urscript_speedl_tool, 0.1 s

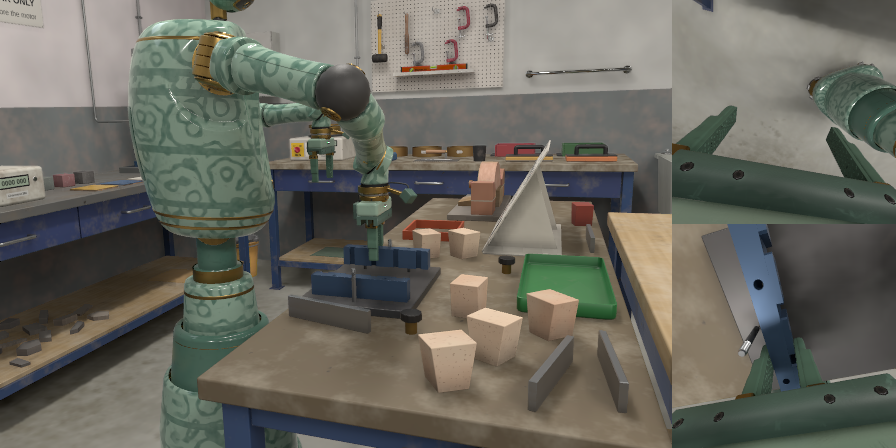R 79 314 1245, 1 100 0, -36 0 -93, 25. L -49 209 1852, 0 100 -1, -36 0 -93, 110. Base. Camera 368, -1 19 98, 100 3 0

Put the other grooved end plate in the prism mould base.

speedl(in_tool([-0.003, -0.001, 0.023, 0.00, 0.00, 0.00]), a=5) # right
rq_move(255) # right
speedl(in_tool([0.000, 0.000, 0.000, 0.00, 0.00, 0.00]), a=5) # left
rq_move(0) # left
set_base([0.000, 0.000, 0.00])
